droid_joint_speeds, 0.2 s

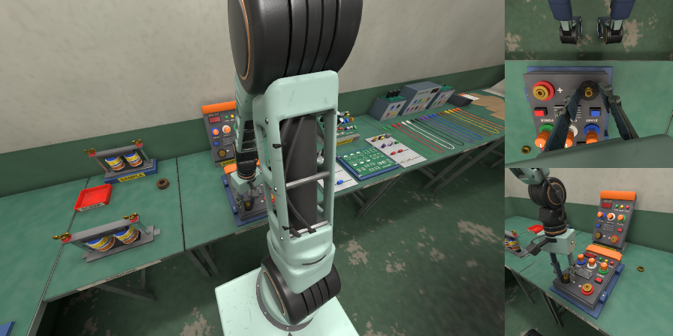R joints -4 16 -8 136 5 29 -22, 352 -19 82, -1 0 -100, -24 97 1, 44. Torso joints 324. Base. Camera -6 105 681, 64 -26 -72, -37 -93 0

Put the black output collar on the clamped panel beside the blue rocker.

[0.01, -0.02, 0.01, 0.00, 0.01, 0.02, -0.02, 0.57, 0.000, 0.000, 0.000, 0.00]
